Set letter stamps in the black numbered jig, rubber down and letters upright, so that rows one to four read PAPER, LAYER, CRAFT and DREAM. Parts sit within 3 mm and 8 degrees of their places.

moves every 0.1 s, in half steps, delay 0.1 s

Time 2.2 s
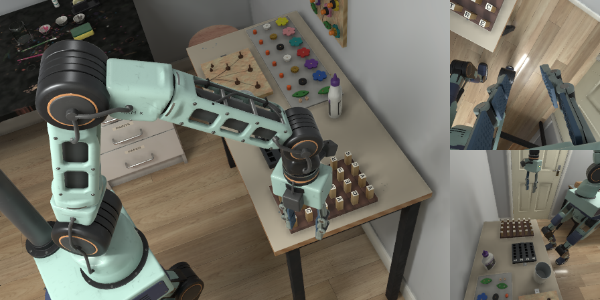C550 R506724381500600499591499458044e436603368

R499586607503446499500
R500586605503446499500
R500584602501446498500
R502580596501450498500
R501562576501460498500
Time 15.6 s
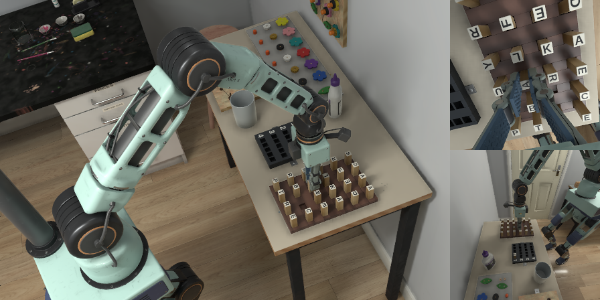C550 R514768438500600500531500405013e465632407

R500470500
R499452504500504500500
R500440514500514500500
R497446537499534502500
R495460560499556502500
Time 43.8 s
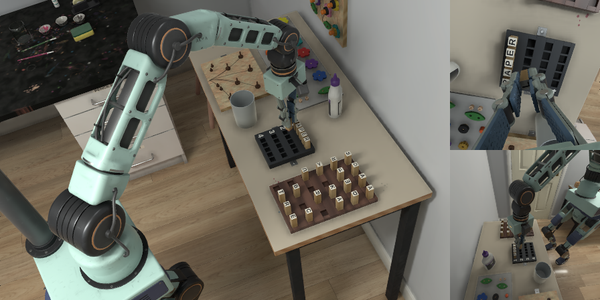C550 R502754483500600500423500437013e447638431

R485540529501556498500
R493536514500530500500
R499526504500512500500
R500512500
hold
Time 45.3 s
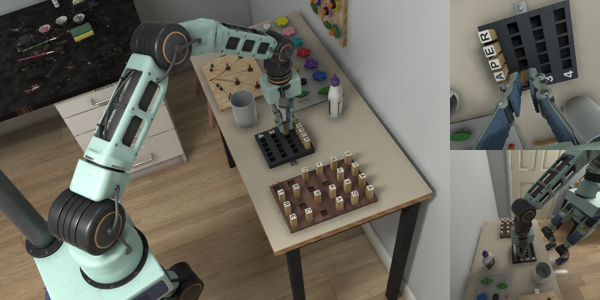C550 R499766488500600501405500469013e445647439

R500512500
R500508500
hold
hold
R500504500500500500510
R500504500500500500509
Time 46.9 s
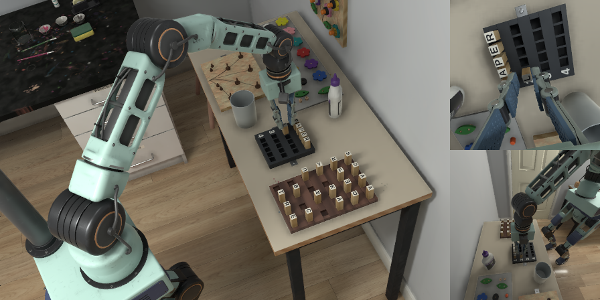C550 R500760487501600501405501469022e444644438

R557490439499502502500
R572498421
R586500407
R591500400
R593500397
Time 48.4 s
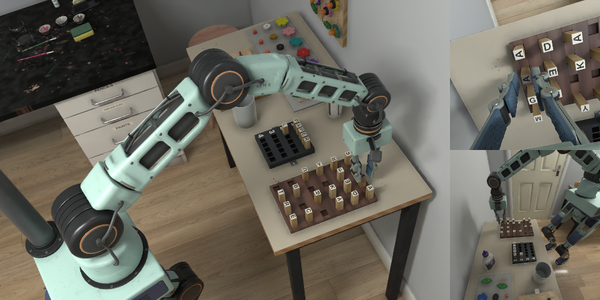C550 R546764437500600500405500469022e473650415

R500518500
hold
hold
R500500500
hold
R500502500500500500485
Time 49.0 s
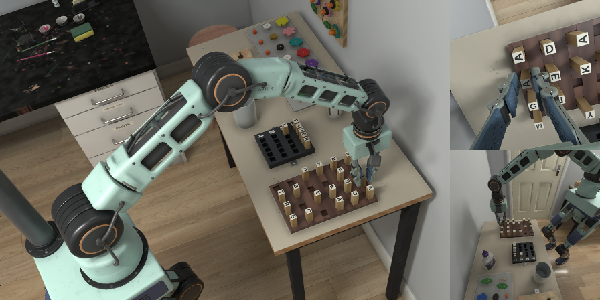C550 R546767437500600500405500470022e474653415

hold
hold
hold
hold
hold
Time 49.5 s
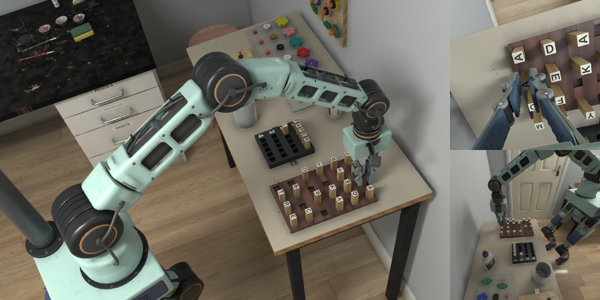C550 R546767437500600500405500470013e474653415

R500496500
R500484500
R500468500
R498448503
R494438508
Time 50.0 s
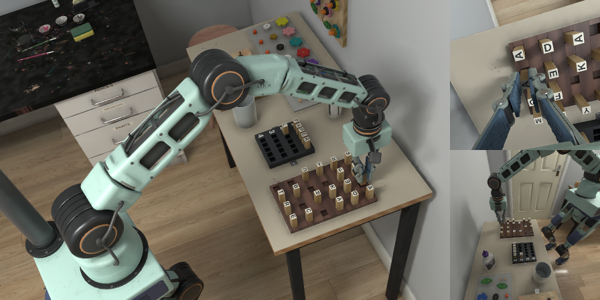C550 R546763437500600500405501470013e473651415

R482444519
R466460535499500502500
R444478556
R425492577
R411500589
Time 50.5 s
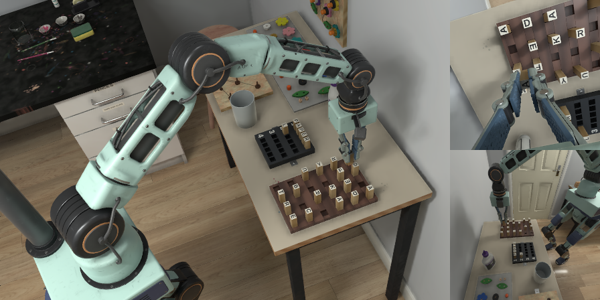C550 R537752447500600500405500470013e466642417

R407500596
R402502600
R406504598
R414514586
R423526576
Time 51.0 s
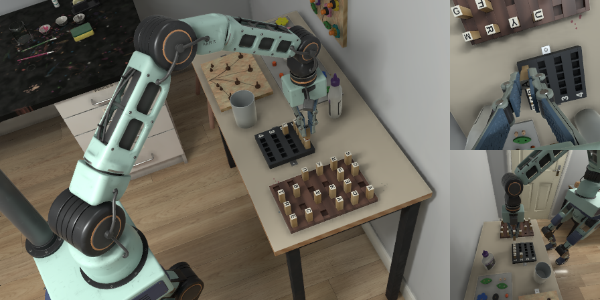C550 R511752473500600500405500469013e450638429

R446536553
R466540535
R484536516
R495526507
hold
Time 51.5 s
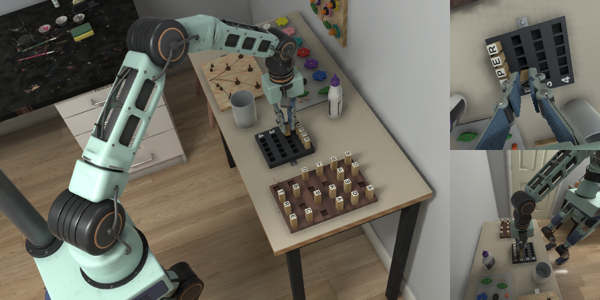C550 R500761484500600500405500470013e445643437

R500504500
hold
R500500500
hold
R502502501498498499500
R502506501
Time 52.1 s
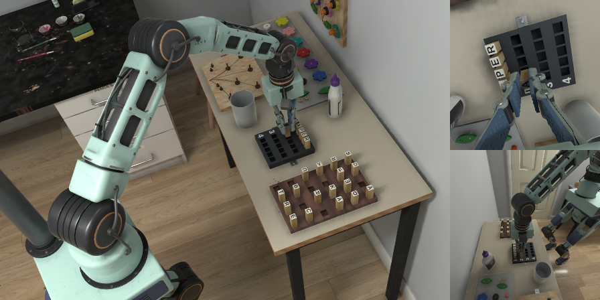C550 R501763484500600500405500469013e445644437

R502508501
R501510498
R500510500
R500510500
R500510500
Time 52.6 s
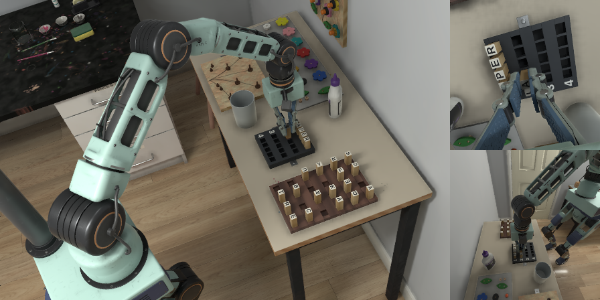C550 R501765484500600499405500469013e445645438

R500510500
R500510500
R500508500
hold
R500502500
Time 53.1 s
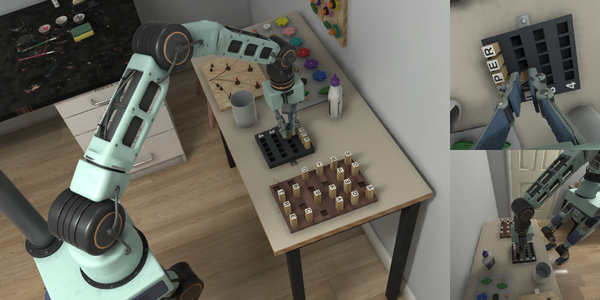C550 R501767484500600499405500469013e446647439

hold
hold
R500500500500500500510
R500500500500500500509
hold
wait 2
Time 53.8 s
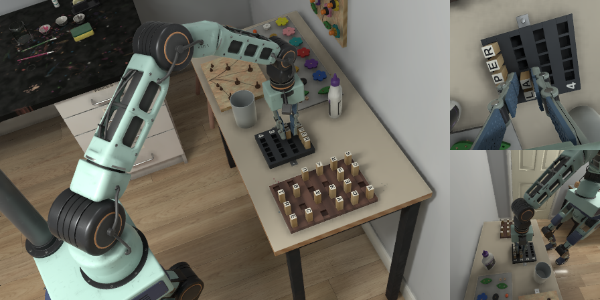C550 R501767484500600499405500469022e446647439

hold
R500490500
R500476500
R501462498500498500500
R503458495500492500500
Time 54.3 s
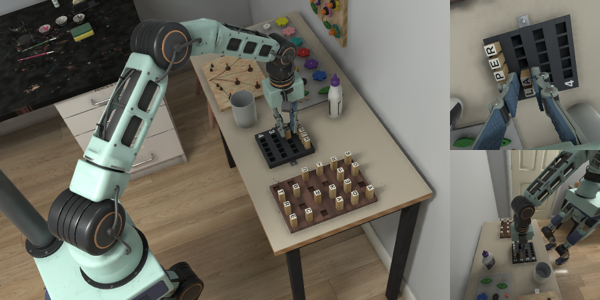C550 R501764484500600500405500469022e445645438

R509466484502476501500
R519478469502458501500
R531490448499432502500
R540498435499410502500
R545500424499398502500
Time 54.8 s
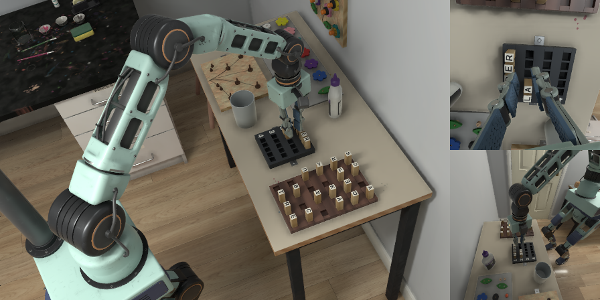C550 R505758477500600500420500440022e448639431

R547500421501392503500
R546500423501392503500
R543500427500400500500
R534504443500420500500
R522508462499444502500
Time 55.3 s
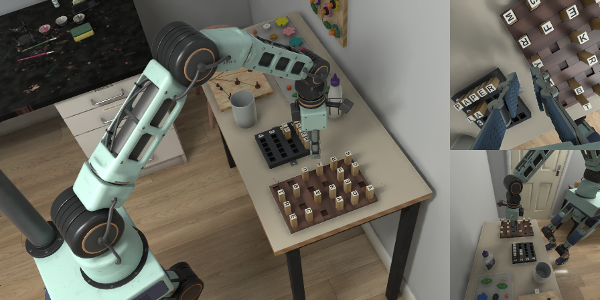C550 R518758455501600500511500401022e461635415

R512520479499468502500
R506528492500486500500
R502534497
R500532500
R500526500500500500500
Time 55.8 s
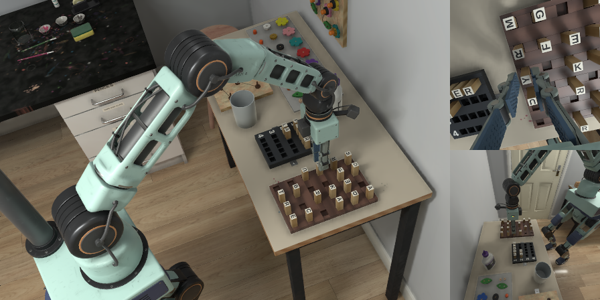C550 R521763451500600500531500405022e466637412

R500518500
R500510500
hold
hold
hold
R500500500500500500485
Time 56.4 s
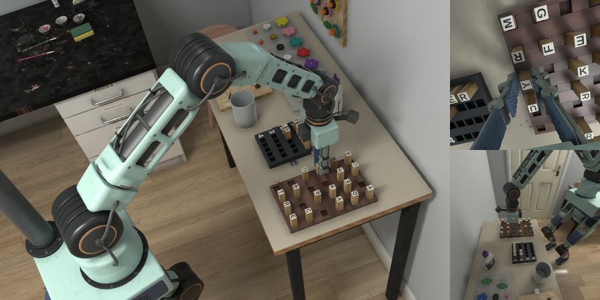C550 R521767451500600500531500405022e468640412

hold
hold
hold
hold
hold
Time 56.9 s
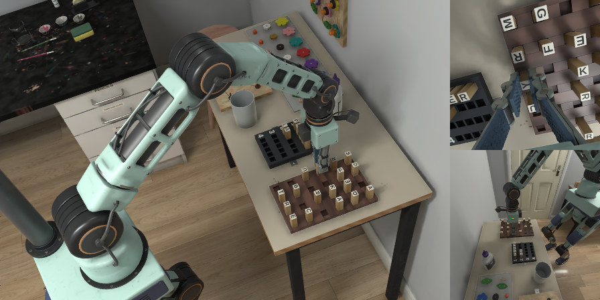C550 R521767451500600500531500405013e468640412

R500492500
R500476500e496486488
R497456505500508500500
R490440515500524500500
R480442530500548500500
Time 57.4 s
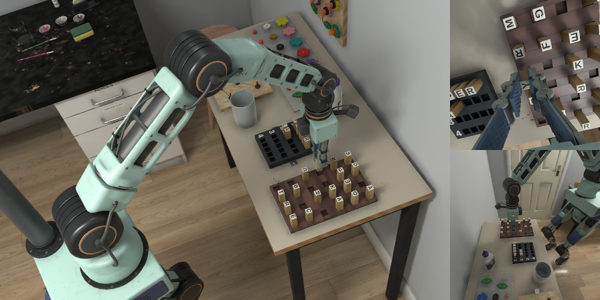C550 R520762451500600500529500404013e466637411

R469452549498576499500
R462470561498598499500
R457486570498608499500
R455506569500610500500
R456522567501610498500
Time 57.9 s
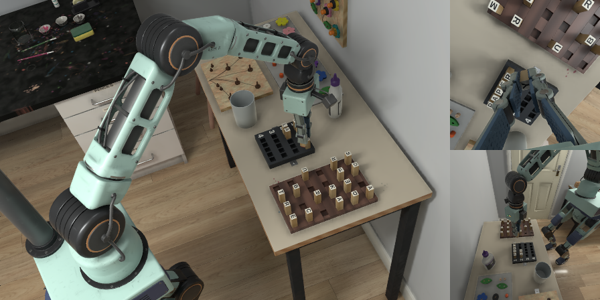C550 R510752467500600500449500414013e454633421

R462534559499598497500
R471538546499576497500
R481538528501548498500
R492530512503522499500
R498518503502508501500
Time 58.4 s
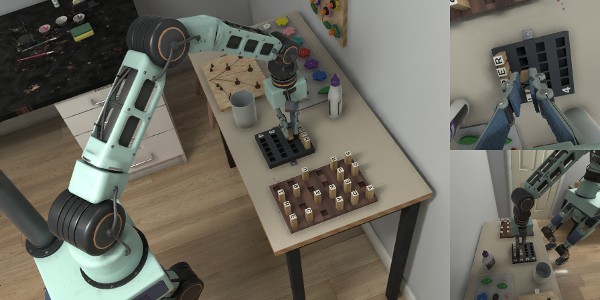C550 R502761479500600500406500467013e446640434

R500508500
hold
R500500500
hold
R500502500
R500506500
R502510501
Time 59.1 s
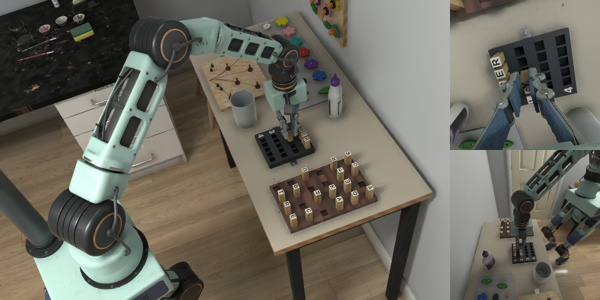C550 R502763479500600500405500469013e446642435

R502512501
R500512500
R498512499
R498512499
R500512500
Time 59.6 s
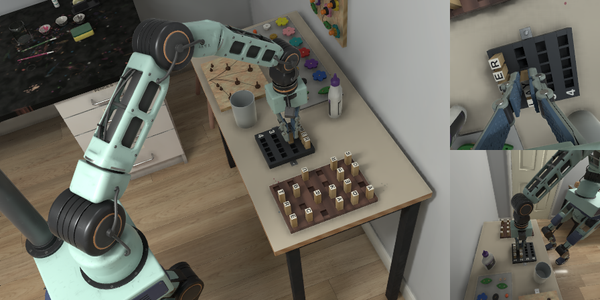C550 R502766479500600500405500469013e447644436

R500508500
hold
hold
R500500500500500500510
R500500500498500499509
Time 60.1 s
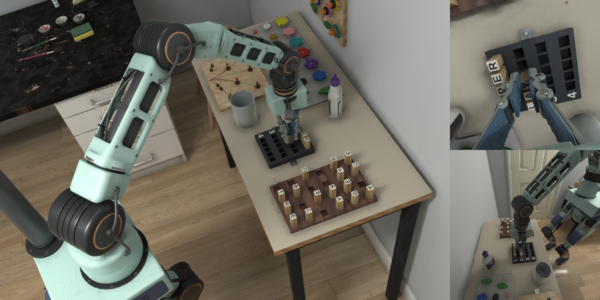C550 R502768479500600500405500469013e447645436

hold
hold
hold
hold
hold
R500488500
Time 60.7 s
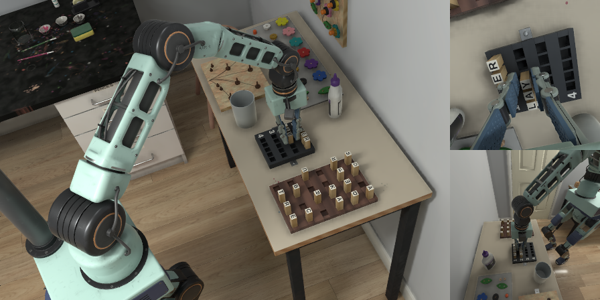C550 R502768479500600499405500469022e447645437

R501476498
R501462496
R500458486
R497466454
R497478420
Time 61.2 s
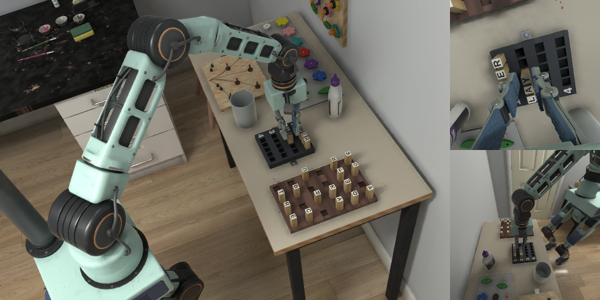C550 R502760478500600500405500469022e445640434

R497488388
R495496370
R495498360
R493498362
R493500362499500502500
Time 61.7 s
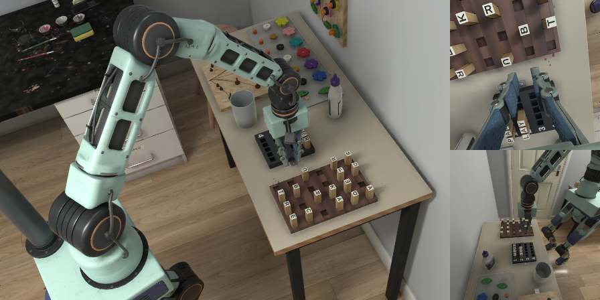C550 R501757448501600500405501469022e446625420

R494500367
R494504382
R495508402
R498518440
R499528473
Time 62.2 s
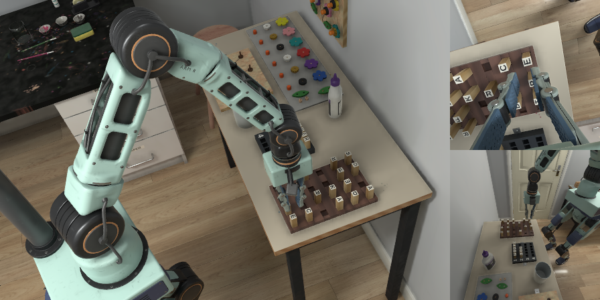C550 R500758415501600500405501469022e449617404

R499534494
R501534498
R500526500
R500518500
R500508500
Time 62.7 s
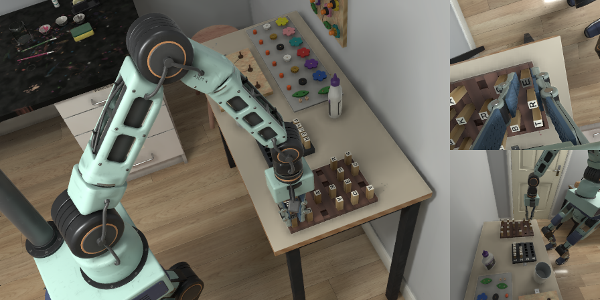C550 R500766411500600500405500469022e455622405

R500502500
hold
hold
R500500500500500500485
hold
hold
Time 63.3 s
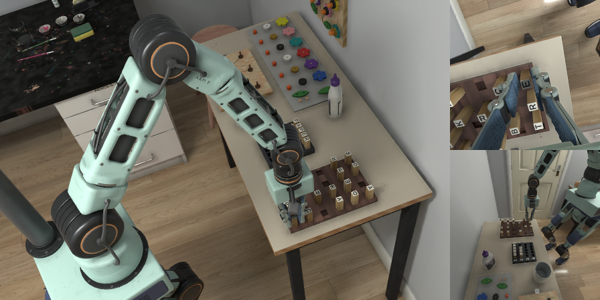C550 R499767411500600500405500469022e455622405

hold
hold
hold
R500498500
R500484500
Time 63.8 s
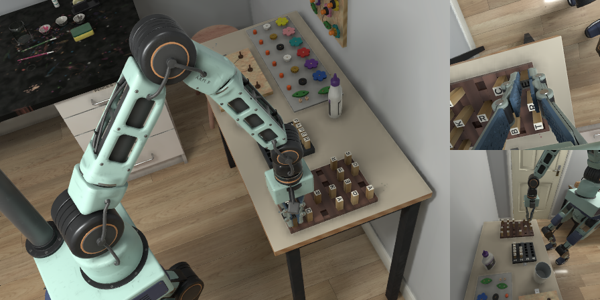C550 R499767411500600500405500469013e455622405

R500468500
R501448503
R500438510e464468482
R504444537e468478497
R507460568
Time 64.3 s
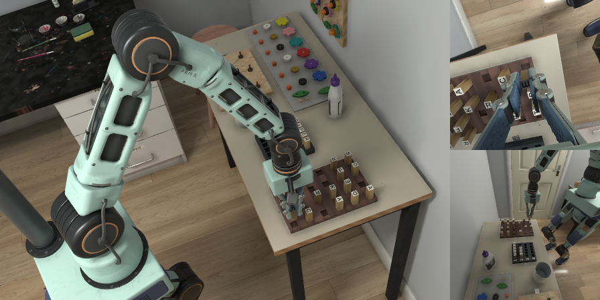C550 R499757412501600500405500469013e449616402

R509480603
R508496625
R508502639
R508506639
R510516641
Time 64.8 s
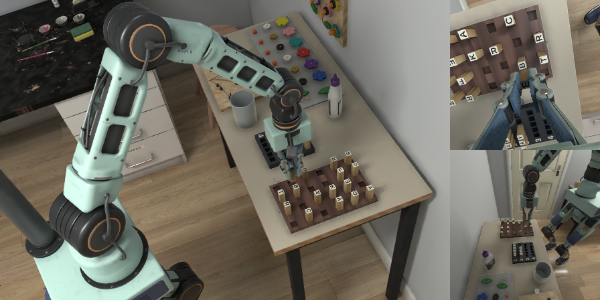C550 R501752440500600499405499469013e445621414

R509528635
R508538612
R507540585
R504534547
R502526518
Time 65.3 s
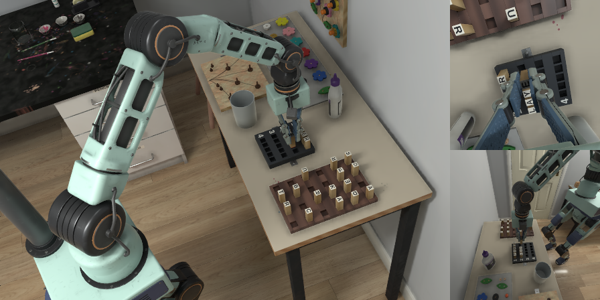C550 R504759472500600499405499469013e447637431

R502512501
R501504498
hold
hold
hold
R501504498
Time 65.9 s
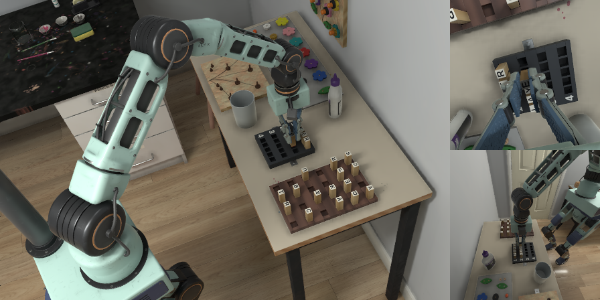C550 R504762474500600500405500469013e448640433

R503506499
R502508501
R500508500
R500510500
R500510500
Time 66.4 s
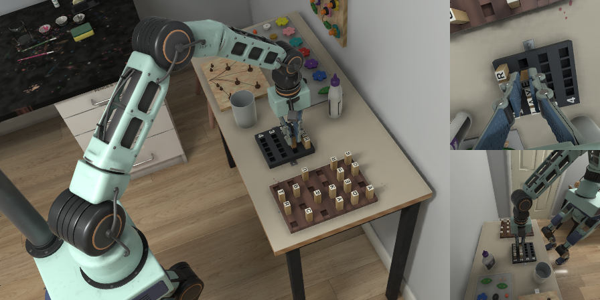C550 R504764474500600500405500469013e448641433

R500510500
R500508500
R500508500
R500508500
R500506500
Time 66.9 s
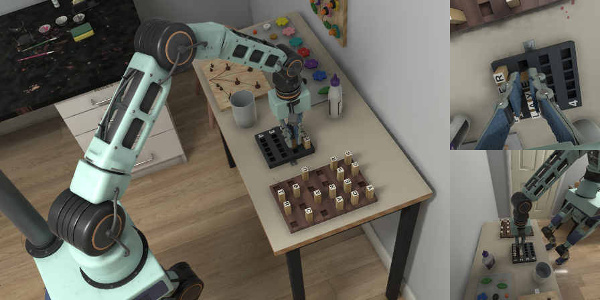C550 R504767474500600500405500469013e449642434

hold
hold
R500502500500500500510
R500502500500500500509
hold
hold
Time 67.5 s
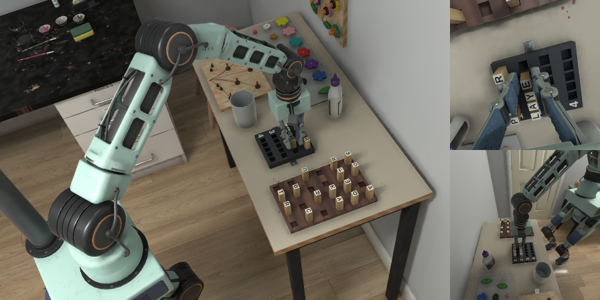C550 R504767474500600500405500469022e449643434

hold
hold
R500488500
R499476497500498500500
R501464491500490500500
R505458479500480500500
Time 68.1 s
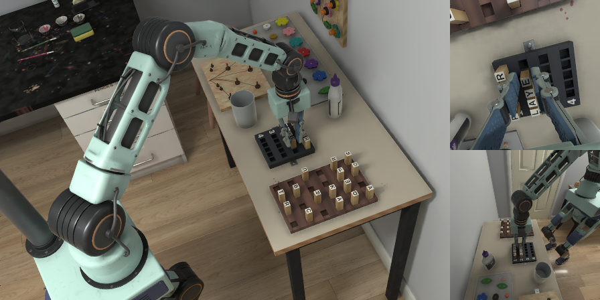C550 R504764474500600500405500467022e448641433

R512466455500456500500
R517478429501432503500
R523490407501412503500
R527496394502398501500
R527500387499390502500
